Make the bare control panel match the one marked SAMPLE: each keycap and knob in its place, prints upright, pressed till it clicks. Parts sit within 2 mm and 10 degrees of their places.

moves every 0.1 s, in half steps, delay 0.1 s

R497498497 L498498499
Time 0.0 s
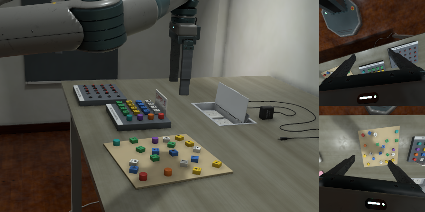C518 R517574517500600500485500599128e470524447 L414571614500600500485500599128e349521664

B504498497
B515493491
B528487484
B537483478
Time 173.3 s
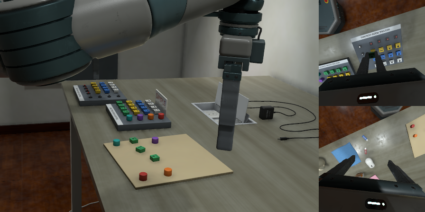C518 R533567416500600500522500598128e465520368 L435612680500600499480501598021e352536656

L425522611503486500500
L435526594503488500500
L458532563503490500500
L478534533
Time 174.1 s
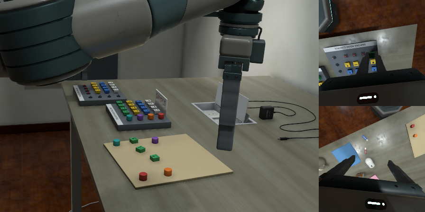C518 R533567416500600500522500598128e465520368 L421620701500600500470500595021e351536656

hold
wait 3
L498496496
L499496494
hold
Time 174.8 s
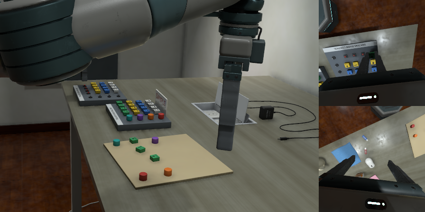C518 R533567416500600500522500598128e465520368 L421621701500600500470500595021e351536656

hold
hold
L500512500
L502524501
L502530501
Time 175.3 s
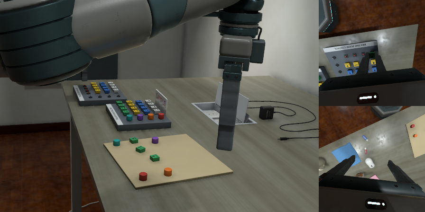C518 R533567416500600500522500598128e465520368 L421622701500600500470500595021e351536656

L500524500
L498514499
L498508499
L498502499
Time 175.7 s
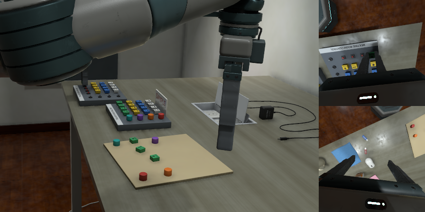C518 R533567416500600500522500598128e465520368 L421626701500600500470500595021e352536656

L498500499501502498510
L498498499501502498507
L498496499500500500500
hold
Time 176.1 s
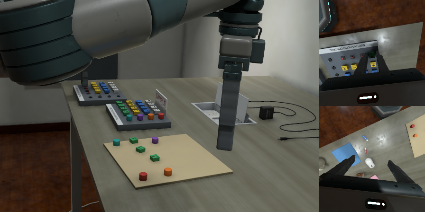C518 R533567416500600500522500598128e465520368 L421627701500600500470500595028e352536656

L498494499
L498482499
L498470499
L500470497
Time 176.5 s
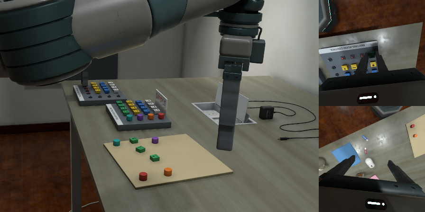C518 R533567416500600500522500598128e465520368 L421625701500600500470500595028e352536656

L500480497
hold
L498494499
hold
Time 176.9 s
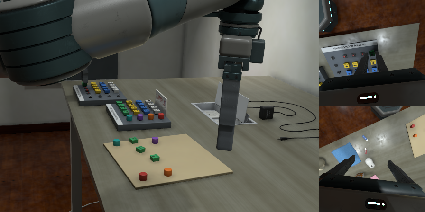C518 R533567416500600500522500598128e465520368 L422622701500600500470500595028e352536656

L497496498500500500481
Le502508501
hold
L498498499
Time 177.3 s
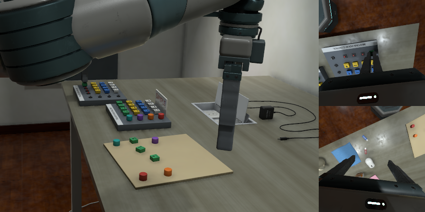C518 R533567416500600500522500598128e465520368 L421622701500600500470500595008e351537656

L498502499
L498508499
L500514497
L498516499
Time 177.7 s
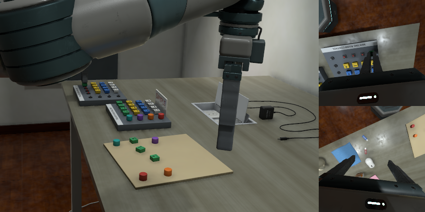C518 R533567416500600500522500598128e465520368 L421624701500600500470500595008e352537656

L498516499
L498518499
L498520499
hold
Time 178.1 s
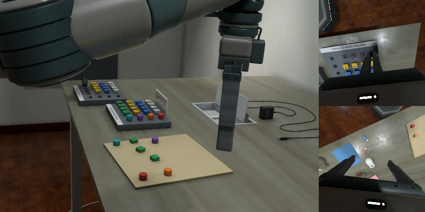C518 R533567416500600500522500598128e465520369 L421624701500600500470500595008e352537656

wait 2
L498500496
L502482491500502500500
L513468465500508500500
L526456435500516500526
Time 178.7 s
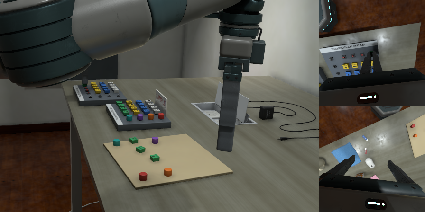C518 R533567417500600500522500598128e465520369 L422624701500600500470500596008e351537656

L539458400500526500500
L550466378500532500500
L559474362500538500500e510504503
L565480352498540499500e524508505
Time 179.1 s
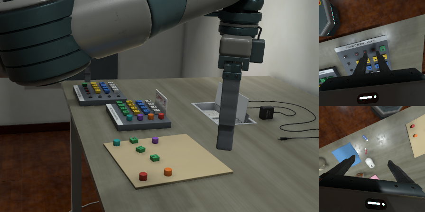C518 R533567416500600500522500598128e465520368 L429617685500600501485499599034e350535656

L568484344498540499500e538516509
L568486341497540500500
L567488338499540502500
L567490338497540500500
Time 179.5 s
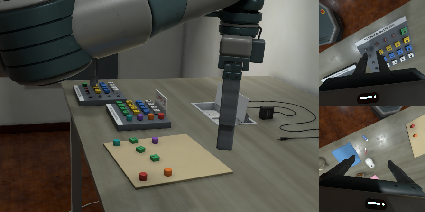C518 R533567416500600500522500598128e465520368 L440615659500600501508499600034e357538657

L567494338498540499500
L569496340498540499500
L569498340497540500500
L566498340499540502500
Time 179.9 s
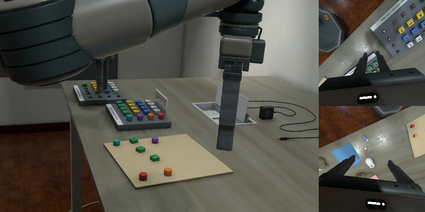C518 R533567416500600500522500598128e465520368 L452614632500600501531499595034e374541658

L566500340497540500500
L566502340498540499500e651530475
L568504341498540499500e660526462
L568506341500540500500e667524449
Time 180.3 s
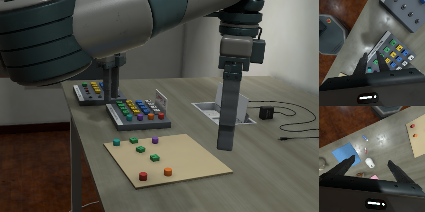C518 R533567416500600500522500598128e465520368 L464615606500600500552500585034e398546655

L568508341500540500500
L568510341498540499500
L563514348498540499500
L560518355498540499500
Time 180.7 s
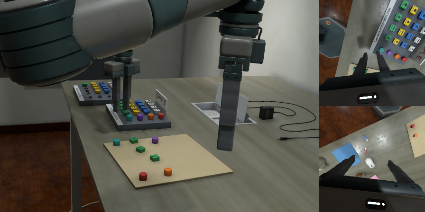C518 R533567416500600500522500598128e465520368 L476616580500600501571500571034e426551643

L551524374498536499500
L543530395498532499500e593522425
L528534431498524499500
L515534464498516499500
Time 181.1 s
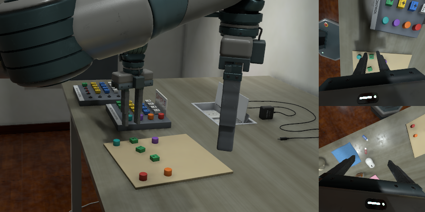C518 R533567416500600500522500598128e465520368 L484621559500600500584500555034e442555631

L505526486498510499500
L500518497
hold
hold
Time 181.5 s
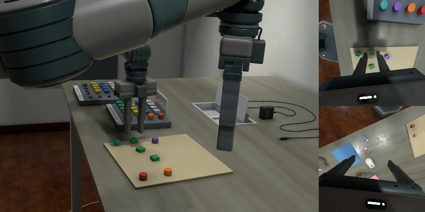C518 R533567416500600500522500598128e465520368 L486625556500600500587500550034e443557630

hold
hold
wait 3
L498500503
hold
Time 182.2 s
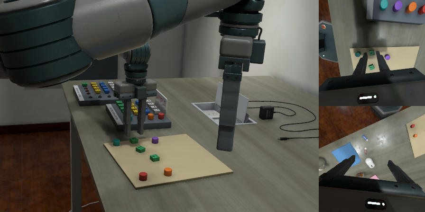C518 R533567416500600500522500598128e465520368 L486626556500600500587500550034e443557630

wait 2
L498498499
hold
L498500499
L500510497
L500522497501502498500
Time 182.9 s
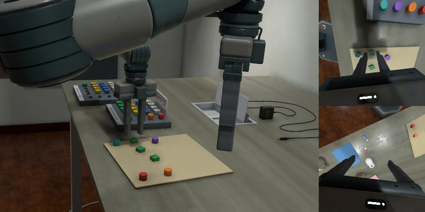C518 R533567416500600500522500598128e465520368 L486626556500600500587500550034e443557630

L500530497
L498530499500502500500
L498522499
L498512499
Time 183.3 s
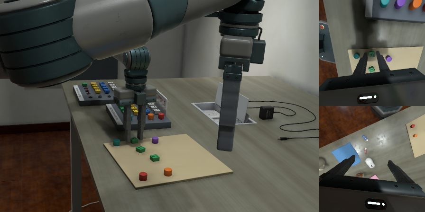C518 R533567416500600500522500598128e465520368 L486631556500600500587500549034e443560629

L498504499
L498500499500500500466
hold
hold
